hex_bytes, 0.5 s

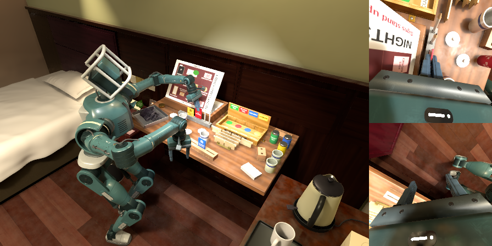R -24 832 888, 0 100 0, -97 0 -23, 74. L 100 845 1379, 33 91 -25, -62 1 -79, 4. Base. Camera 1239, 0 57 82, 100 0 0

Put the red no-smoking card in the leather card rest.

80080080080080080053B9BFA757137E5801839FFF800800800
